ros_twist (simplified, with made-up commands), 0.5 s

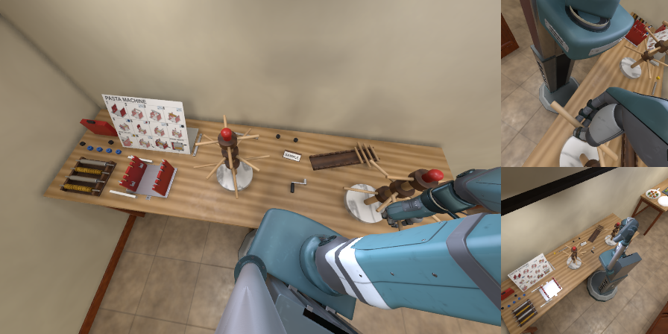R 277 -196 1156, 1 -50 -86, -24 84 -49, 6, tips 15 35 124, 24 56 125, 6 57 125. Base. Camera -6 201 1737, 38 19 -90, 45 -89 0

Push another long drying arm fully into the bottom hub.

twist: {linear: {x: 0.010, y: -0.142, z: -0.185}, angular: {x: -0.15, y: -0.22, z: 0.00}}
gripper: {position: 0.000}
thumb: {thumb_x: 0.000, thumb_y: 0.000, thumb_z: 0.000}
index: {index_x: 0.000, index_y: 0.000, index_z: 0.000}
middle: {middle_x: 0.000, middle_y: 0.000, middle_z: 0.000}
cmd_vel: {linear: {x: 0.000, y: 0.000}, angular: {z: 0.000}}
